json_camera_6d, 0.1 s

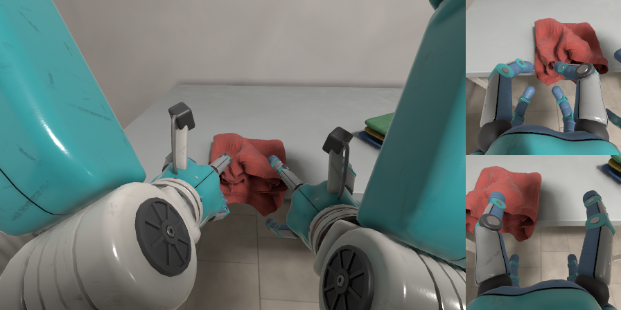R 112 61 328, 8 -11 99, 69 72 2, 126, tips 0 -71 124, 72 0 123, 0 73 123, -73 0 123. L -45 38 327, 9 -10 99, 74 -66 -13, 43, tips 0 29 124, 28 0 123, 0 -28 123, -29 0 123. Base. Head 0 32. Camera 276, 0 -85 -53
{"right": {"position": [0.112, 0.061, 0.328], "rotation": [0.715, -0.685, -0.139, 0.694, 0.720, 0.024], "gripper": 0.126, "thumb": [0.000, -0.071, 0.124], "index": [0.072, 0.000, 0.123], "middle": [0.000, 0.073, 0.123], "ring": [-0.073, 0.000, 0.123]}, "left": {"position": [-0.045, 0.038, 0.327], "rotation": [-0.671, -0.741, -0.010, 0.736, -0.664, -0.133], "gripper": 0.043, "thumb": [0.000, 0.029, 0.124], "index": [0.028, 0.000, 0.123], "middle": [0.000, -0.028, 0.123], "ring": [-0.029, 0.000, 0.123]}, "base": [0.000, 0.000, 0.000], "head": [-0.002, 0.558]}

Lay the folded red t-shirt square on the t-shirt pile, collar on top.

{"right": {"position": [0.117, 0.065, 0.331], "rotation": [0.715, -0.684, -0.142, 0.694, 0.720, 0.027], "gripper": 0.126, "thumb": [0.000, -0.073, 0.123], "index": [0.072, 0.000, 0.123], "middle": [0.000, 0.073, 0.123], "ring": [-0.073, 0.000, 0.123]}, "left": {"position": [-0.045, 0.038, 0.327], "rotation": [-0.671, -0.741, -0.011, 0.736, -0.664, -0.133], "gripper": 0.044, "thumb": [0.000, 0.028, 0.123], "index": [0.029, 0.000, 0.123], "middle": [0.000, -0.028, 0.123], "ring": [-0.028, 0.000, 0.123]}, "base": [0.000, 0.000, 0.000], "head": [-0.002, 0.558]}
